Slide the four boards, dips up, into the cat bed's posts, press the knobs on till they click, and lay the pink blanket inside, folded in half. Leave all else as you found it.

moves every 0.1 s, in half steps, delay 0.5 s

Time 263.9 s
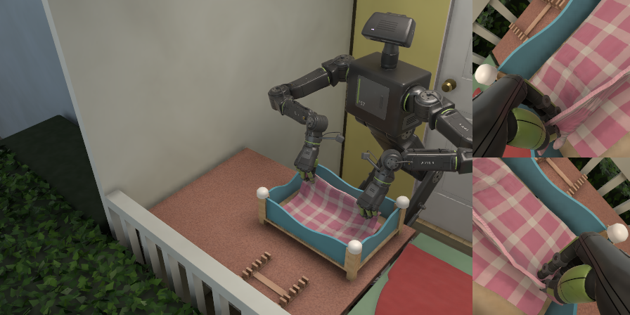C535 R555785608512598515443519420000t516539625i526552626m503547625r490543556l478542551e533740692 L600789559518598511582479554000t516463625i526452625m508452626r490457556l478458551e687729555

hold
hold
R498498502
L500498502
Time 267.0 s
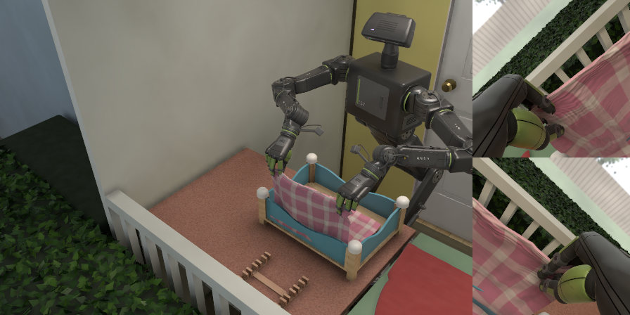C535 R520753575483596478443472423000t516540625i526552626m503547625r490543556l478542551e535726682 L568757529478597486581526553000t516463625i526452625m508452626r490457556l478458551e675726552

R542516545513500491500 L539516541509500487500
R542518545513500489500 L537518543511500487500
R540522545513500489500 L537522541511500485500
R537524543513500491500e495502510 L535524539509500485500
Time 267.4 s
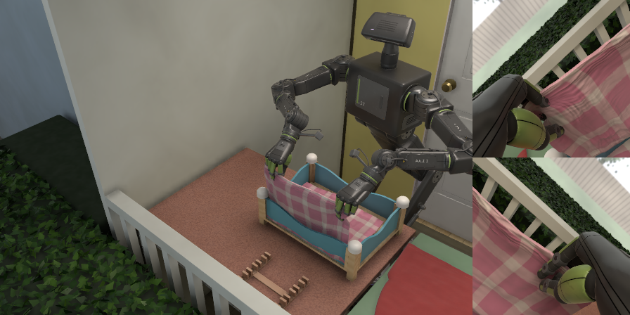C535 R523758578485597480443475422000t516540625i526552626m503547625r490543556l478542551e535729684 L570761531481597488582523553000t516463625i526452625m508452626r490457556l478458551e676726553

R535528539513500493500e496500506 L531526538507500487500
R533530536513500493500 L529528536507500489500
R531534534513500493500 L529532532507500489500
R529534532512500495500 L526534530507500489500
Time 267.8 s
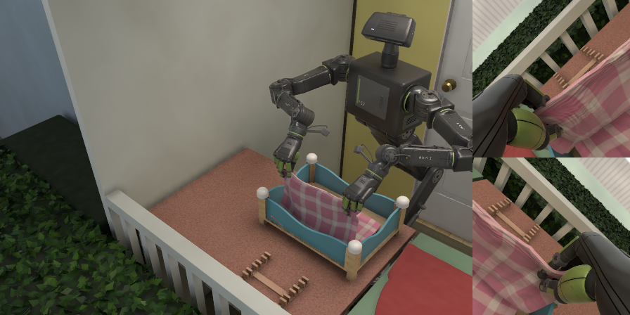C535 R530761586491599487441485420000t516540625i526552626m503547625r490543556l478542551e533730687 L578765539489599494583513554000t516463625i526452625m508452626r490457556l478458551e680726553

R524538528510500495500 L522536528507500489500
R522540526512500495500 L520536527505500492500
R522542526512500497500 L520538527505500492500
R524542526512498497500 L522538526505500492500
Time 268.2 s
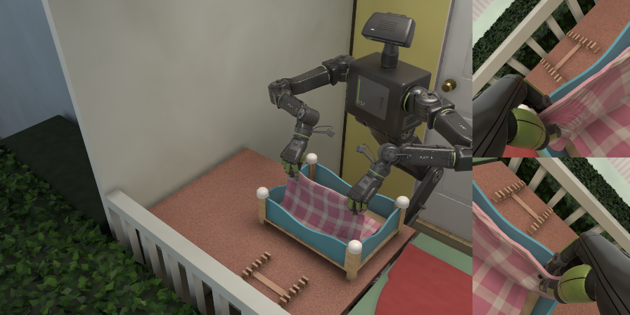C535 R539769595498600498441497419000t516540625i526552626m503547625r490543556l478542551e532732690 L585773547499600500584501555000t516463625i526452625m508452626r490457556l478458551e683727554

R522540526510500497500 L522538526505502490500
R520540525510500497500 L520536525505500492500
R520536523510500497500 L518534523506500494500
R516526519508500497500 L514526519504500494500e500500500
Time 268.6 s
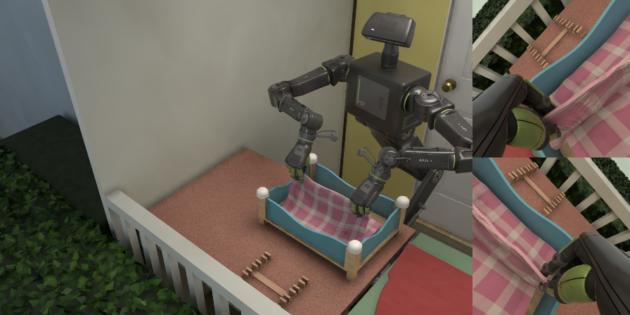C535 R544778601500600507441506420000t516540625i526552626m503547625r490543556l478542551e532736691 L590781553506600505583493555000t516463625i526452625m508452626r490457556l478458551e685728554

R509514513504500498500 L509514511e496494498
R502504506e500498500 L502502506e498496496
hold
hold
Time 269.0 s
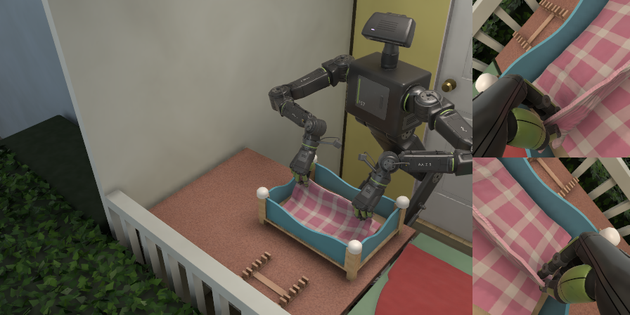C535 R548787606502599514441513420000t516540625i526552626m503547625r490543556l478542551e533740691 L595790558512599509583485554000t516463625i526452625m508452626r490457556l478458551e685730555

hold
R507508508 L507506508
R513518513502500502500 L513514515
R518526519504498502500 L520522521502500498500
